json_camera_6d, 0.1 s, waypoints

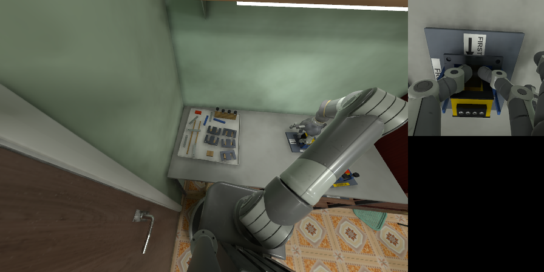R 651 13 913, 8 53 85, 3 -85 53, 8, tips 0 -18 177, 30 95 177, 0 13 179, -30 94 176. Base. Camera 835, 0 -53 -85
{"arm": {"position": [0.651, 0.013, 0.913], "rotation": [-0.997, 0.015, 0.080, 0.030, -0.849, 0.528], "gripper": 0.008, "thumb": [0.000, -0.018, 0.177], "index": [0.030, 0.095, 0.177], "middle": [0.000, 0.013, 0.179], "ring": [-0.030, 0.094, 0.176]}, "base": [0.000, 0.000, 0.000]}

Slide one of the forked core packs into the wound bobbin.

{"arm": {"position": [0.650, 0.013, 0.913], "rotation": [-0.997, 0.015, 0.080, 0.030, -0.849, 0.528], "gripper": 0.012, "thumb": [0.000, -0.023, 0.176], "index": [0.030, 0.102, 0.173], "middle": [0.000, 0.016, 0.179], "ring": [-0.030, 0.101, 0.173]}, "base": [0.000, 0.000, 0.000]}
